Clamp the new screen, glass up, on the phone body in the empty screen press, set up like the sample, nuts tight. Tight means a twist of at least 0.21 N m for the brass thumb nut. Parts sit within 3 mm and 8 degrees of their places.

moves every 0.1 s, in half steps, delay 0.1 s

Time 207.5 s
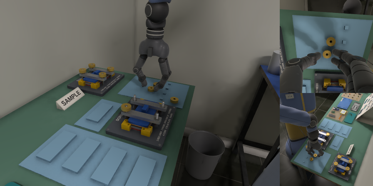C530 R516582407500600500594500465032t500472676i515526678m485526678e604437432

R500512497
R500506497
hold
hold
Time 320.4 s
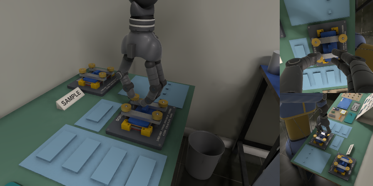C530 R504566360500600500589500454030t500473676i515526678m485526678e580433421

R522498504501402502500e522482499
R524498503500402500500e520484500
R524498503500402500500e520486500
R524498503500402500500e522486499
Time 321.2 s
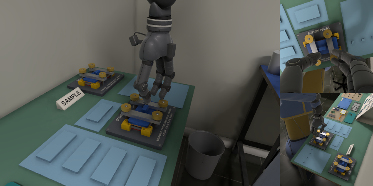C530 R514567362500600500556500583031t500473676i515526678m485526678e588425419

R524498503500402500500e520488500
R524502503500402500500e521490502
R522504504500402500500e517492500
R518514502500404500500e507502503
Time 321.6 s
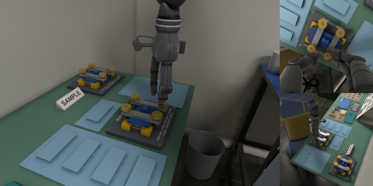C530 R520567363500600500486500599031t500473676i515526678m485526678e592421418

R513524501500412500500e497510507
R506528498500444500500
R500522497500478500500
R500512497
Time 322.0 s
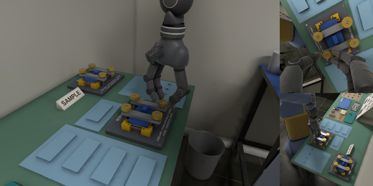C530 R523572364500600500432500573031t500473676i515526678m485526678e591423419

hold
hold
hold
R499498498500498500500t500504500i500496500m500495500
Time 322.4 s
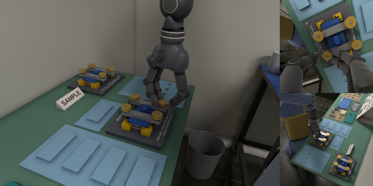C530 R523573364500600500431500573031t500473676i515526678m485526678e591424419

Rt500505500i500495500m500494500
Rm500494500
Rt500505500i500495500m500494500
Rt500505500i500495500m500494499
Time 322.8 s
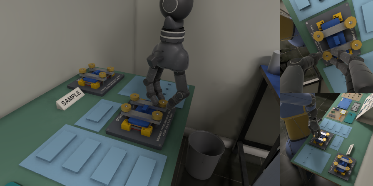C530 R523573364500600500431500572022t500477677i515521678m485521679e591424420

R499496496502506499500t500499500i500495500m500499499
R499498496502530499500t500510496i500493497m500491496
R498498497500558500500t500521491i500485494m500483493
R498498497500578500500t500529486i500479490m500476490e504512509
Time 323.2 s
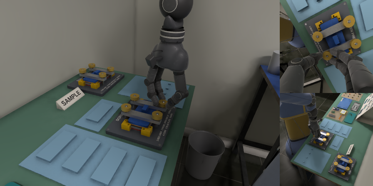C530 R523573364500600500442500582017t500479676i515519678m485519678e591425420

R498498497500590500500t500526488i500481492m500478492
R498496497502596499500t500521491i500485494m500482494e503510508
R498496497500598500500t500519492i500486495m500484494
R498498497500598500500e504512509
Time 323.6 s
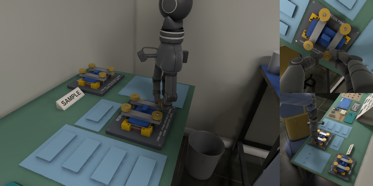C530 R523573363500600500496500600015t500480676i515518677m485518678e591426421

R499496498500598500500
R499496498502600499500
R499498498500600500500t500520491i500485494m500483493e505516511
R499498498500600500500t500523489i500483493m500480492
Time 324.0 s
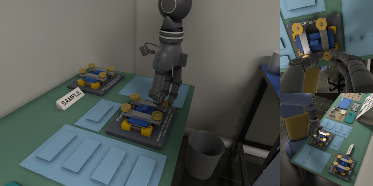C530 R522573364500600500570500571016t500480676i515518678m485518678e591429423

R499496498500600500500t500524489i500482493
R499496498500600500500e507514510
R499498498500600500500t500526488i500480492m500478491
R500496497502600499500e504512509
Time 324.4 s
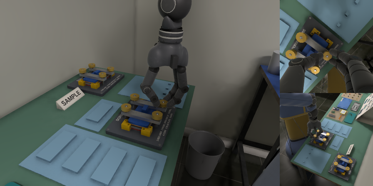C530 R522573364500600500599500515015t500480676i515518678m485518678e592432425

R502496499500600500500t500521491i500485494m500483493
R500498497500600500500t500524489i500483493m500481492e507512510
R500496497499600498500t500527487i500481492m500478491
R500496497499598498500t500528486i500480491m500477490e505512507
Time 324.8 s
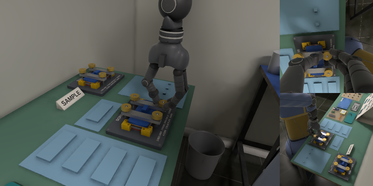C530 R522573365500600500578500437015t500480676i515517678m485518678e593435427

R500498497500600500500
R500496497502600499500
R502496496502598499500e504514509
R502498496500596500500e509510509
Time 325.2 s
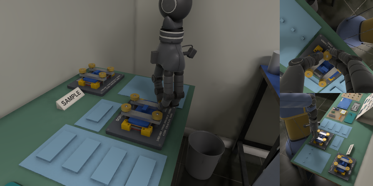C530 R522573365500600500516500401015t500480676i515517677m485518678e593437428

R502496496500594500500
R500496497499586498500
R499498496499568498500e503508505
R499496496500536500500
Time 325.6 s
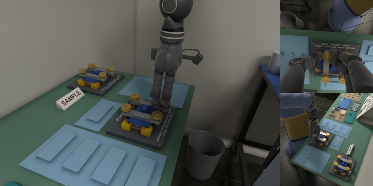C530 R523573365500600500459500409015t500480676i515517677m485518678e594439430

hold
R499496496500502500500
hold
Rt500519492i500487495m500485494
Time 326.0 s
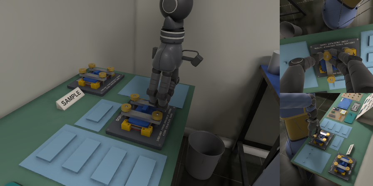C530 R523573365500600500445500416015t500480676i515517677m485518678e594439429

R499498496t500504499i500497499m500496499
Rt500499500i500501500m500501500
Rt500498500i500502500m500502500
R499494498t500497500i500504500m500503500
R499484498500496500500t500496500i500506500m500506500
R498472494500484500500t500495500i500507500m500507500
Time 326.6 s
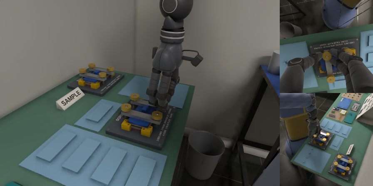C530 R523573365500600500445500416022t500476677i515521678m485521678e595438429

R493466480500462500500t500497500m500505500
R485468462500440500500i500503500m500502500
R475482441502424499500e449478470
R470498433500418500500e434486466
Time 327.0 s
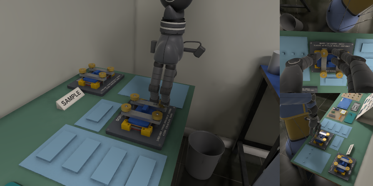C530 R522567361500600500469500405031t500472677i515526678m485526678e593434427

R475518444500428500500e439502477
R487528465500446500500
R496530483500470500500
R498522494
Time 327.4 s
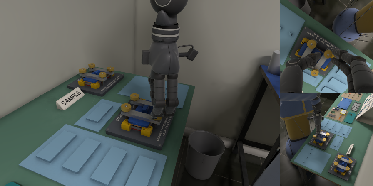C530 R516571350501600501523500403031t500472677i515526678m485526678e578434421

R499510496498498501500
hold
R500498497
hold
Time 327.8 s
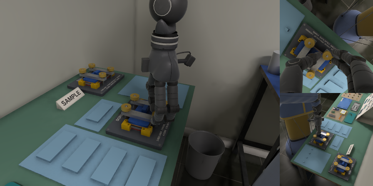C530 R516573349500600500525500403031t500472677i515526678m485526678e578436422

hold
R499498498t500502500i500499500m500498500
Rt500505500i500496500m500494500
hold
Rt500505500i500496500m500494500
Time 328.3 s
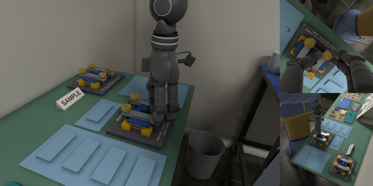C530 R517573349500600500525500403025t500476677i515524678m485522678e578436422

Rt500501500i500496500m500494500
R499498498500504500500i500496501m500499500
R500498497502516499500t500499500i500496500
R500500497502532499500t500501500i500500499m500497499
R500500497500548500500t500512496i500493497m500488496e503506505
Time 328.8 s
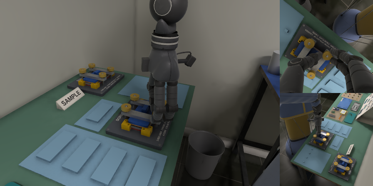C530 R517573349500600500517500401022t500476677i515520678m485522679e578436422

R499498498500556500500t500523491i500485494m500480493
R500498497500552500500t500529485i500478491m500475489
R500498497500542500500t500525488i500481492m500478491
R500496497500524500500t500525488
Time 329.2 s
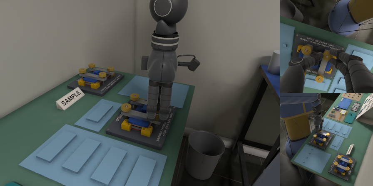C530 R517574349500600500480500402015t500480676i515517677m485518678e578438423

Rt500526487i500481492m500477490
hold
hold
R498498497t500514495i500490497m500488496
Rt500499500i500499500m500499500
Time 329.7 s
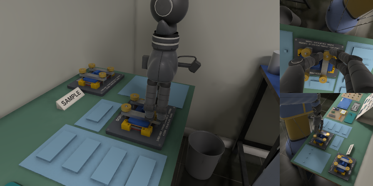C530 R517574349500600500474500403016t500480676i515517677m485518678e578438423

Rt500499500i500501500m500502500
R499496498t500498500i500503500m500503500
R499488498t500497500i500504500m500504500
R497478500t500496500i500506500m500506500
R493468505503496500500t500495500i500506500
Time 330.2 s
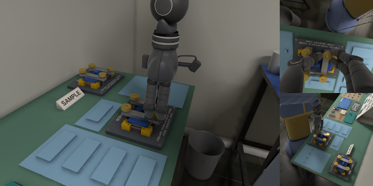C530 R517573349500600500474500404022t500476676i515521678m485521679e579438423

R488466514502490499500t500498500e521474495
R474476533500484500500t500499500i500502501e524484500
R463488551500482500500e521498509
R456496563500480500500e515506511
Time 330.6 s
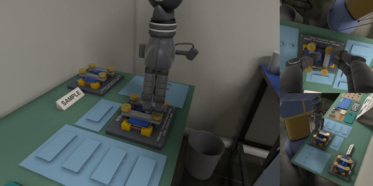C530 R513567355500600500482500402031t500473676i515526678m485526679e583433422

R453498565500478500500e510506507
R454500560501478502500e506506505
R459502553501480502500
R471516538503484500500
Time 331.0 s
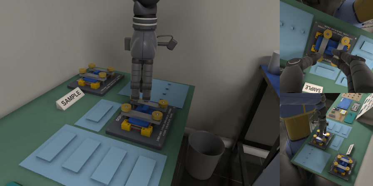C530 R504567368500600499498499400031t500473676i515526678m485526679e585434423

R483528522503490500500
R492530506
R499520498
R500510497
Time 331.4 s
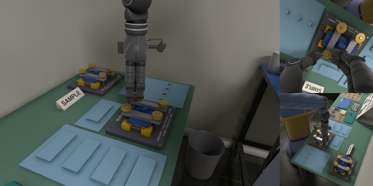C530 R500572373500600500504500400031t500473676i515526678m485526679e582437424

hold
hold
hold
Rt500505500i500494500m500494500
R500498497
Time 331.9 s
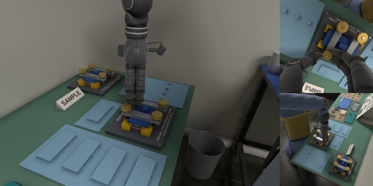C530 R500573373500600500504500400029t500473676i515525678m485526679e582438425

Ri500494500m500494500
R500498497t500505500i500499499m500494499
Rt500499500i500500499m500494499
R500498497500502500500t500505498i500494498m500495498
R500498497500516500500t500515493i500485495m500488495
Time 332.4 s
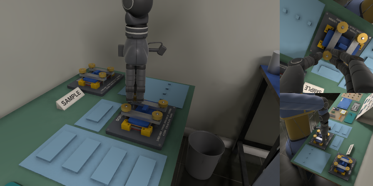C530 R500573373500600500504500400022t500477677i515522678m485520679e582438425

R500498497500532500500t500518493i500484495m500486495e503508505
R500498497500548500500t500519492i500485495m500485494
R500498497500556500500t500522491i500484494m500483493
R500498497500554500500t500524489i500483493m500481492
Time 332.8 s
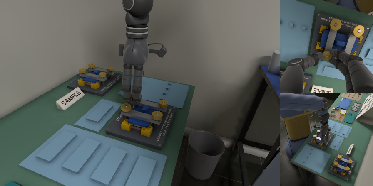C530 R501573373500600500472500404017t500479676i515517677m485519678e583441426

R499498498500542500500t500524489m500480492e501510504
R499496498500524500500t500526488i500483493m500478491
Rt500526487i500483493m500477490
R496496498
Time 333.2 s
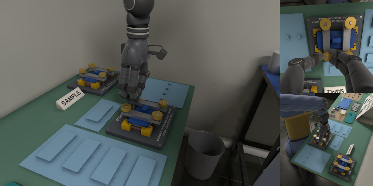C530 R501573373500600500454500411015t500480675i515516677m485519678e583442427

hold
R496496498500502500500
R496496498500508500500
R496496498502514499500
R496496498502518499500
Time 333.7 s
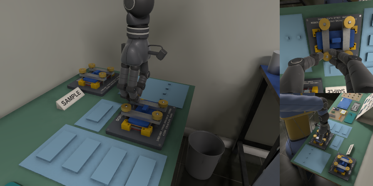C530 R501573373500600500450500413015t500480675i515515677m485519678e583442427

R496496498500516500500
R496496498500512500500
hold
Ri500485494m500476489
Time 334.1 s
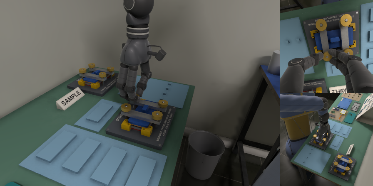C530 R501573373500600500444500417015t500480675i515515676m485519678e583443427

hold
Rt500520491i500489496m500481493
R496498498t500507498i500496499m500493498
Rt500499500i500501500m500501500
Rt500498500i500502500m500502500
R496496501t500497500i500504500m500503500
R497486500500496500500t500497500i500504500m500503500
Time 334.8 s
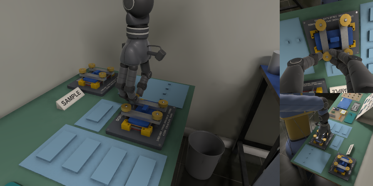C530 R501573373500600500443500418021t500477676i515517677m485522678e583443427

R497474495501488502500m500503500
R493466483501470502500t500500499i500502499e501472487
R487466468500452500500t500500499i500504500m500502500e487466478
R476476446500436500500t500499501i500505501e462474468
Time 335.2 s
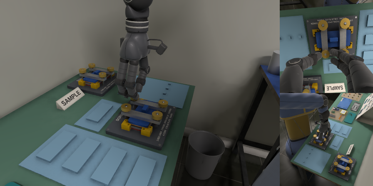C530 R500567370500600500461500408025t500475675i515521677m485525678e582437424

R471494432500426500500t500498501e447484464
R475514441500434500500t500498501i500503501e447496471
R483526458500448500500
R492530479500470500500
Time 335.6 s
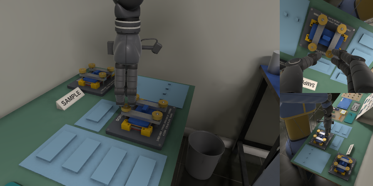C530 R495570358500600501508501400029t500473676i515525678m485526678e571435418

R500524493498488501500
R500512497
hold
hold
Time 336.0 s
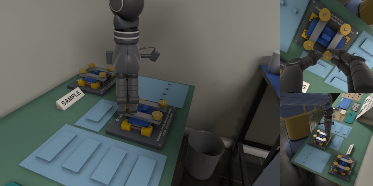C530 R495573358500600500513500401030t500473676i515525678m485526678e570438418

Rt500499500
Rt500503500i500496500m500495500
Rt500504500i500495500
R500500497502500499500m500495500
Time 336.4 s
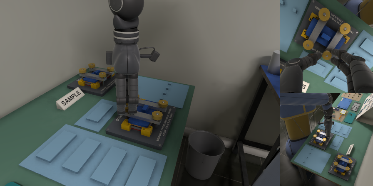C530 R494573358500600500513500401025t500475676i515523678m485523678e570438418

Rt500504500i500495500m500495500
Rt500504500i500495500m500495500
Rt500499500i500499500m500495500
R499498498500502500500t500504499i500496499m500496499
R499498498500516500500t500515494i500488495m500488495
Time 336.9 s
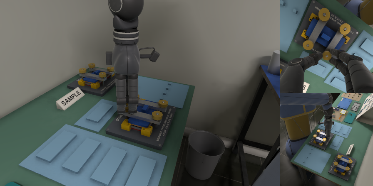C530 R495573357500600500513500401020t500477677i515520678m485519679e569437418

R499498498500532500500t500526489i500480492m500481492
R500498497500548500500t500520491i500484493m500484493e503512508
R500498497500558500500t500522490i500483493m500483492
R500496497500554500500t500524488i500481492m500480491
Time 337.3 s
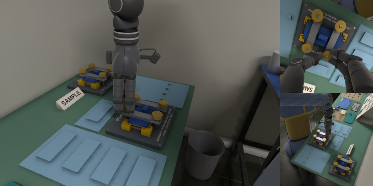C530 R495573358500600500486500401016t500479676i515518678m485518678e570440419

R500496497500542500500t500527486i500479491m500478490
R499496496502524499500t500527487
R499496496
hold
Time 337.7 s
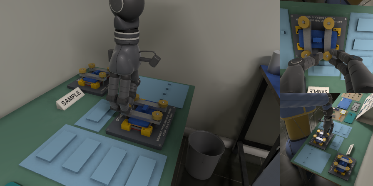C530 R495573358500600500462500407016t500480676i515518677m485518678e570441420

hold
R499496496500516500500
R499496496500530500500e503506505
R499496496500542500500
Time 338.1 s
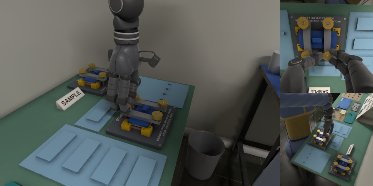C530 R495573358500600500459500409016t500480676i515518677m485518678e570442420

R499496496500550500500
R499496496500546500500
R499496496500536500500
R499496496502522499500
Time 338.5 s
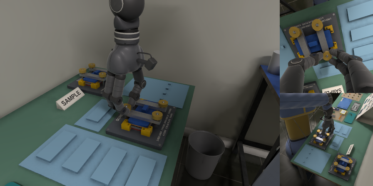C530 R495573357500600500433500426016t500480676i515518677m485518678e570444422

Re499498498
hold
hold
R499498496t500521491i500484494m500483493
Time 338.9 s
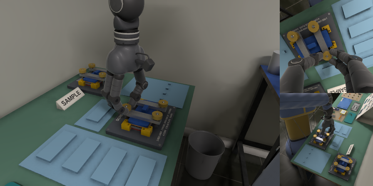C530 R495573357500600500427500432016t500479676i515518677m485518678e570444422

Rt500507497i500495498m500494498
Rt500499500i500501500m500501500
R500496497t500498500i500502500m500502500
R500488497500500500500t500498500i500504500m500503500
R500478497500496500500t500497500i500504500m500504500
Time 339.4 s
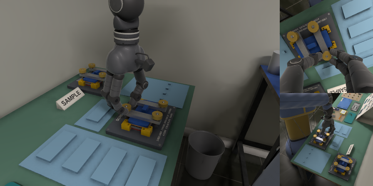C530 R495573357500600500426500432021t500476676i515520678m485520678e570444422

R507468500500484500500i500504500
R518464504500470500500i500504500m500504500
R540476511500456500500m500503500e544474510
R560490516500444500500t500499500e556476517
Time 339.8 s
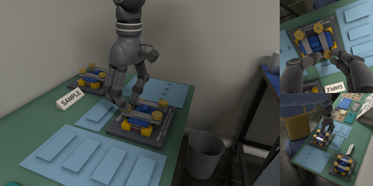C530 R498567358500600500438500421028t500474676i515524678m485524678e576439422

R574496518500436500500e566482520
R576498517500432500500i500501500m500501500e569488522
R573500517500434500500e568488520
R565502515500440500500e559494517
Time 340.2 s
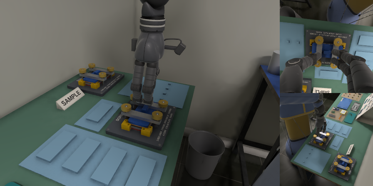C530 R512567362499600500475500403030t500473676i515525678m485526678e587435425

R546516509500454497500
R525530504500470497500
R508530501500486500500
R502520499500496500500
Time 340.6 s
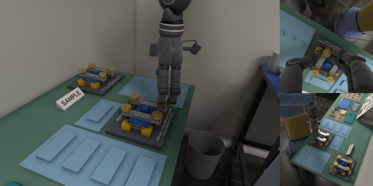C530 R522571365500600500511500401030t500473676i515526678m485526678e594437429

R500508497
hold
hold
Rt500503500i500497500m500496500
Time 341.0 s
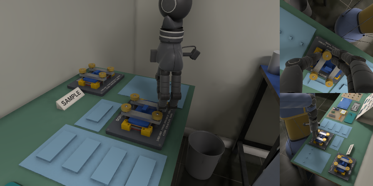C530 R522573365500600500512500401030t500473676i515526678m485526678e594438429

Rt500504500i500496500m500495500
Rm500495500
Rt500504501i500496501m500495500
Rt500504501i500496501m500495500
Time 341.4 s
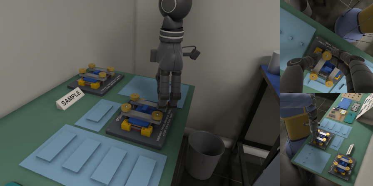C530 R522573365500600500512500401023t500476676i515522678m485521678e594438429

Rt500499500i500495500m500495500
Rt500502499i500498499m500499499
Rt500513495i500491496m500491496
R499500498t500524490i500484493m500483493
Rt500530485i500478490m500477490
